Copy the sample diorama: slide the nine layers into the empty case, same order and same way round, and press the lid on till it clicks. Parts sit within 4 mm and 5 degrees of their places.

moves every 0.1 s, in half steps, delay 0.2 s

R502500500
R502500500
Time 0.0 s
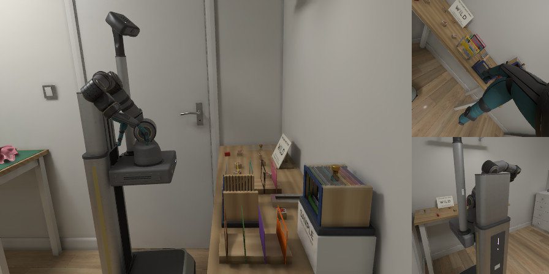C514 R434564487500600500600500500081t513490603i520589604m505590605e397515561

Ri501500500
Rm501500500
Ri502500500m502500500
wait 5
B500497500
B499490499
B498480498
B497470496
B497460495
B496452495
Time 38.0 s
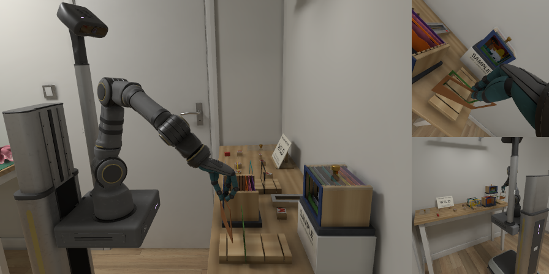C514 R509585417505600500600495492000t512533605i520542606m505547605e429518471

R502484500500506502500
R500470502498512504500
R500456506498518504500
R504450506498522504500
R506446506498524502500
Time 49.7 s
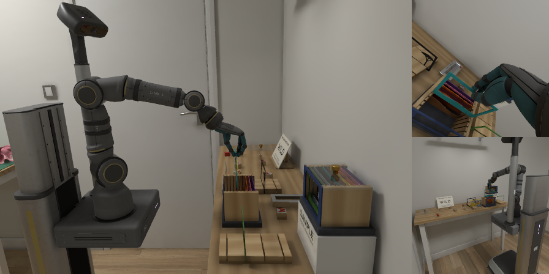C514 R523571466511599503598489484000t512531604i520543606m505544605e414517465

R500510500
R500510500
R500510500
hold
hold
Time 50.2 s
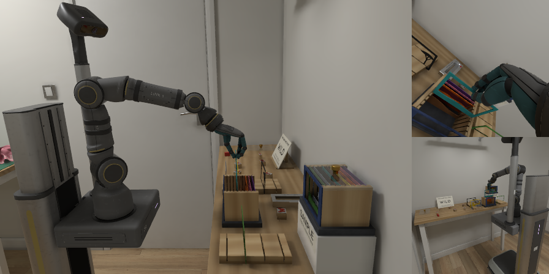C514 R523573466511599502598489483000t512531604i520543606m505544605e414517466

R502502498
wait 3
R500510500
R500524500
R500550500
R502574498
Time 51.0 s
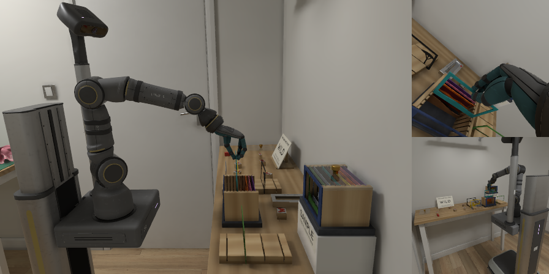C514 R523574466511599502598489483000t512531604i520543606m505544605e414517466

R502592498
R502596498
R500582498
R500562498
R500536498
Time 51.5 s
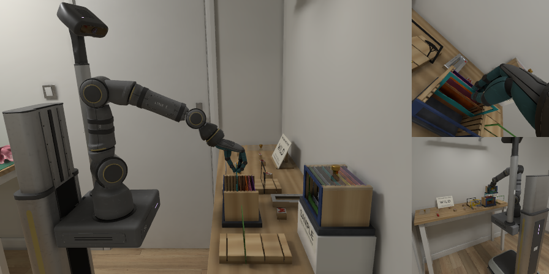C514 R523587466511599501598489484000t512531604i520543606m505544605e418517468

hold
hold
hold
hold
hold
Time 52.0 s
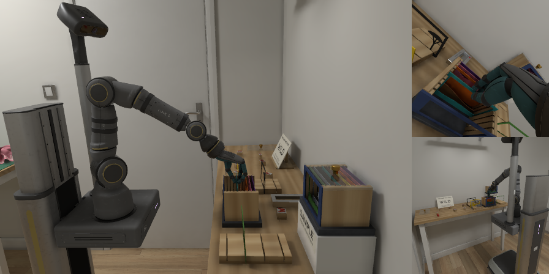C514 R523595466511599502598489483000t512531604i520543606m505544605e421517470

hold
R500502500
hold
R502502502
hold
R502500500
hold
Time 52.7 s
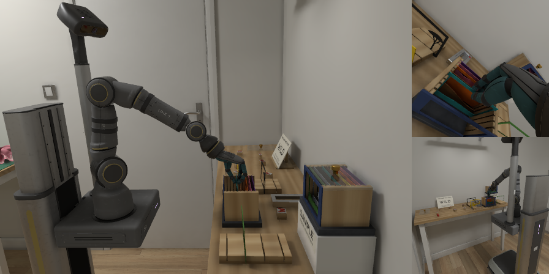C514 R523595466511599502598489483000t512531604i520543606m505544605e421517470

hold
R500484500
R499468508t500501500
R495462544500498502500t500499500i500501500m500501500
R493466587498496504500t500498500i500502500m500502500
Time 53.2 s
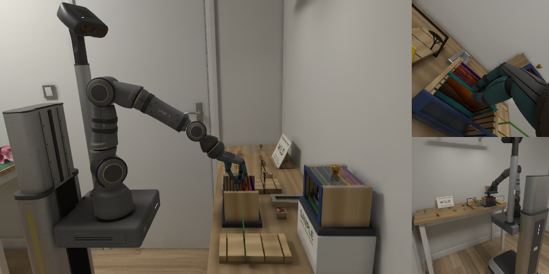C514 R523595466511599502598489483000t512531604i520543606m505544605e421517470

R490478629498494504500t500498500i500503500m500503500
R488490653496492504500t500495500i500508500m500506500
R485498668496492506500t500493500i500510500m500508500
R483504672496490506500t501495500i500509500m500507500
R484510666498492506500
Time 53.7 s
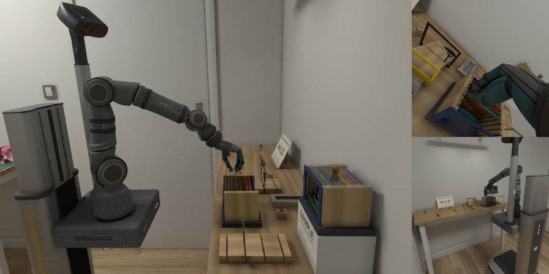C514 R522590482509600501599491486006t512529604i520546606m505548605e419517471

R486518654498492504500
R488530611500494504500
R493538569
R496532530
R499520512
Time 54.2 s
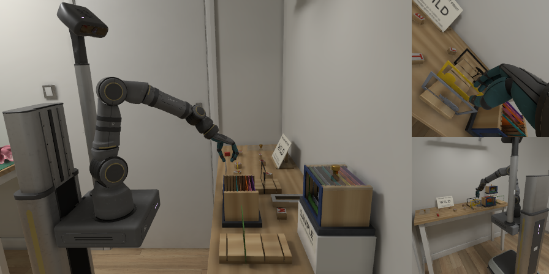C514 R519592512506600499599494491018t513524604i520555606m505554605e425517478

hold
hold
hold
hold
hold
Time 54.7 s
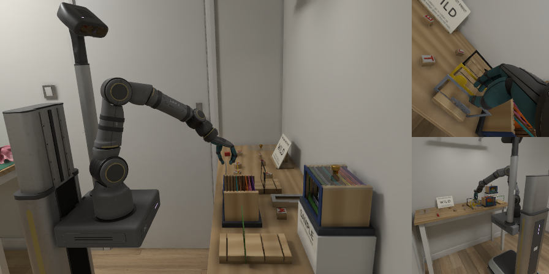C514 R518596517505600500600495492019t513524604i520555606m505554605e427518481

hold
R500498496
hold
hold
R502500498
R502500498
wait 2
R496510498t500502500i500496499m500498500
R494518498500502500500t500504500i500494499m500496500
R494524498i500495500m500496500
R496522498t500504500i500496500m500495500
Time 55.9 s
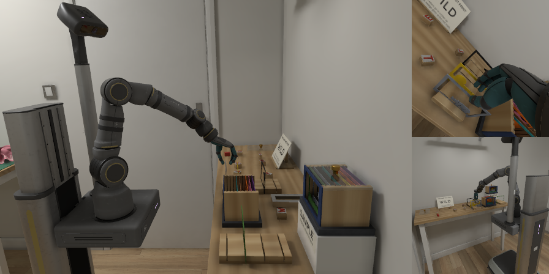C514 R518596516505600500600495492018t513524604i520554605m505554605e427518480

Rt500503500i500496500m500495500
Rt500503500i500495500m500495500
Rt500503500i500496500m500495500
Rt500504500i500495500m500495500
Rm500496500
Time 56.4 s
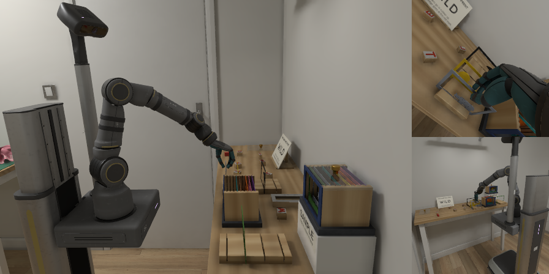C514 R517600516505600499600495492005t513529604i520547605m505547605e428518481

hold
R502488500t500500499i499500500m500500499
R502476500
R502454500
R500436498t500501500
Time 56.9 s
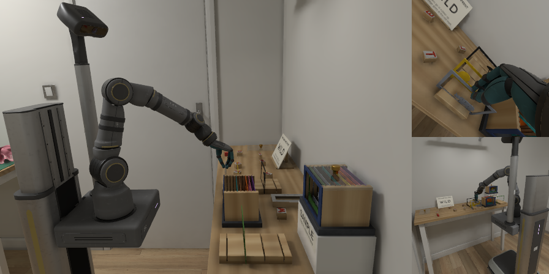C514 R517600516505600499600495491000t513531605i520543606m505543606e428518481

R500428498
R500430498
R500446498
R500464498
hold
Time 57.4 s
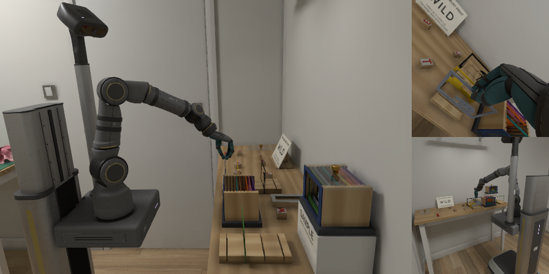C514 R517589516505600500599495491000t513531604i519544606m505544605e425517478

R502490500
hold
hold
hold
R500486498
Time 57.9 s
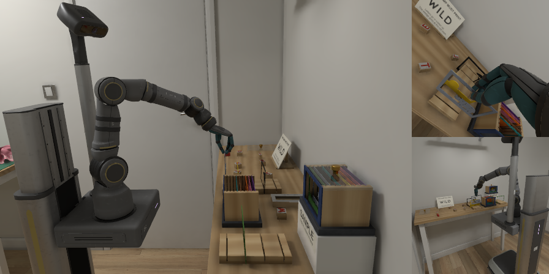C514 R517585516505600500600495491000t513531604i519544606m505544605e424517477

R500468496502498500500
R501436490506498502500
R502412476508496501500
R501414438
R502432398506498502500
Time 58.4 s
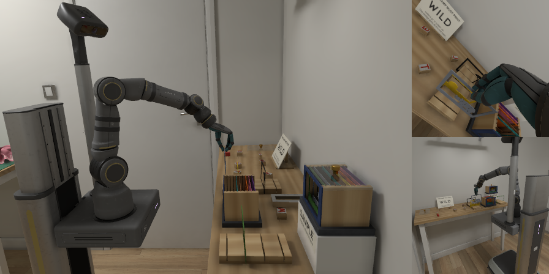C514 R517581516505600500600495492000t513531604i519544606m505544605e423517477

R502458365
R502478347
R502492339
R502498337
R502500343
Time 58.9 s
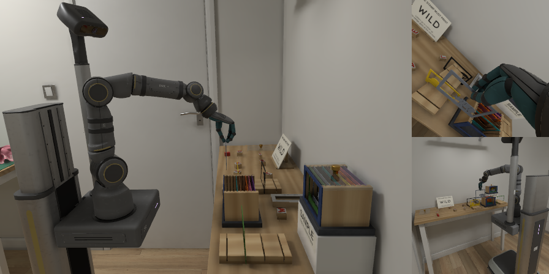C514 R517569499504600504600496493000t513531604i519544606m505544605e415516470

R501502357
R502512392
R501520430
R501520464
R501514484
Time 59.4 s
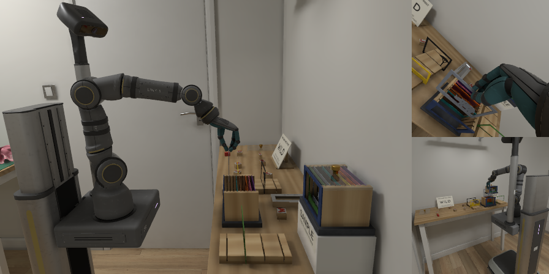C514 R518569471504600505600496493000t513531604i519544606m505544605e411517465

hold
hold
hold
hold
hold
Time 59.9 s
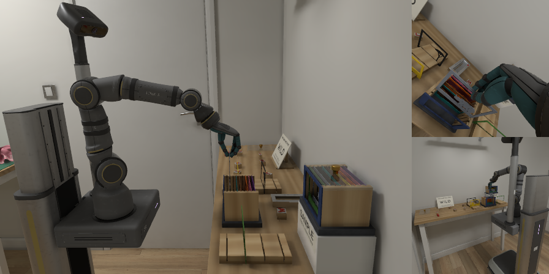C514 R518572466504600504600496493000t513531604i519544606m505544605e412517465

hold
hold
hold
R502502500
R502506500498500500500
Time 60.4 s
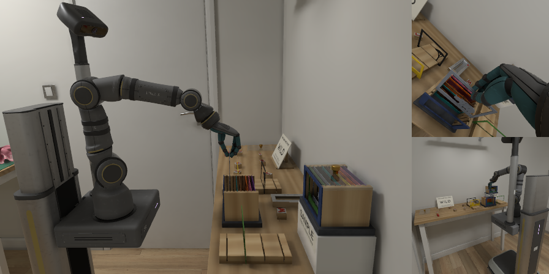C514 R518572466504600504600496493000t513531604i519544606m505544605e412517465

R502508500
R502510500
R502510500
R502510500
hold
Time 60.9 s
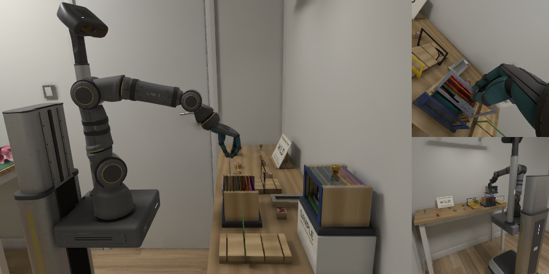C514 R518572466504600503600496493000t513531604i519544606m505544605e412517465

hold
hold
hold
R500512498
R500526500
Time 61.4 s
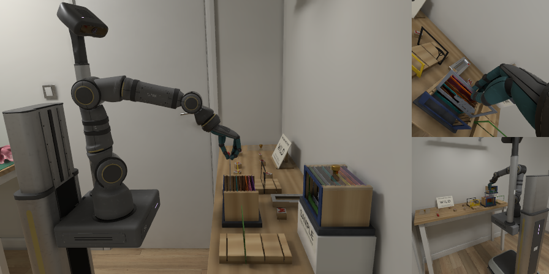C514 R518574466504600503600496493000t513531604i519544606m505544605e412517465

R500550500
R500574500500500498500
R500590500
R498596498498500498500
R498582498498500498500
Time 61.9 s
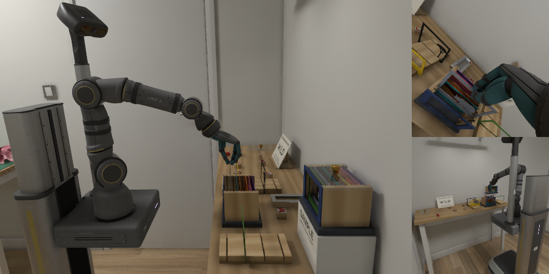C514 R518580466504600503600496493000t513531604i519544606m505544605e413517466

R498562498
hold
R500518500
hold
hold
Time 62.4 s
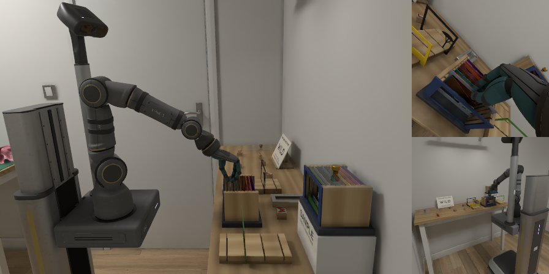C514 R517594466505600502600495493000t513531604i519544606m505544605e417517468

hold
hold
R502484498
R501470490t501500500
R505462456t500499500i500501500m500501500
R505466413t500498500i500502500m500502500
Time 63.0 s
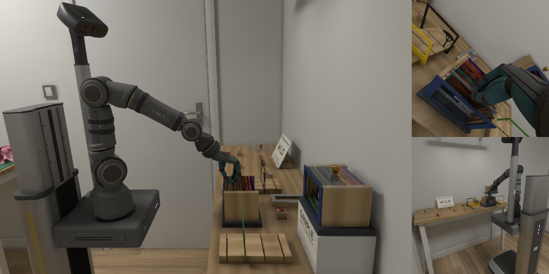C514 R517595466505600502600495493000t513531604i519544606m505544605e418517468

R510480371498500500500t500497500i500503500m500503500
R510492343t500497500i500504500m500504500
R511500331496500500500t500493500i500511500m500509500e583508540
R513500325t500496500i500509500e610518548
R515504332494500498500i500506500e625528537
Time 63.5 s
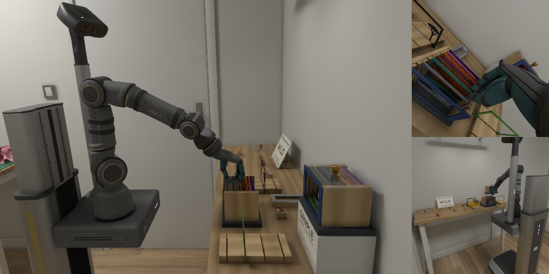C514 R518590451505600502600495493006t513528604i519546606m505547605e419517467

R514512346e623538511
R511530387m500501501
R507540429
R503534466
hold
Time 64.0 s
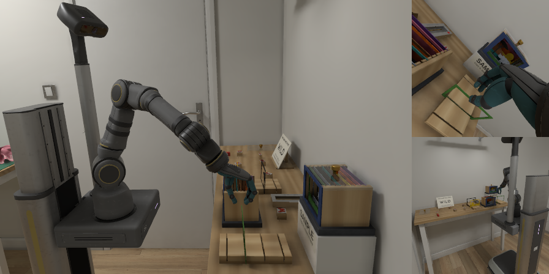C514 R520592421504600500600496493018t513524604i519555606m506554605e441522473

hold
hold
R500502500
hold
R500502500t499502500i501497500m500496500
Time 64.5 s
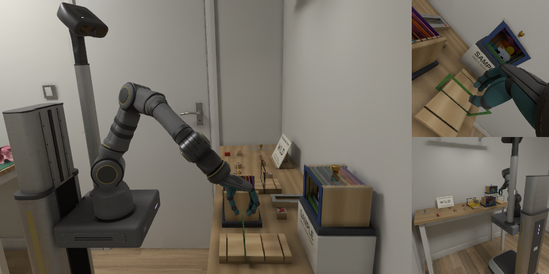C514 R521596416505600500600495493018t513524604i519555606m506555606e445524471

R500510498500502500500t499505500i501494500m500494500
R500518496
R500524496t500504500i500494500m500494500
R500522498t500504500i500494500m500494500
R500516498t500504500i500494500m500494500
Rt500504500i499494499m500495499
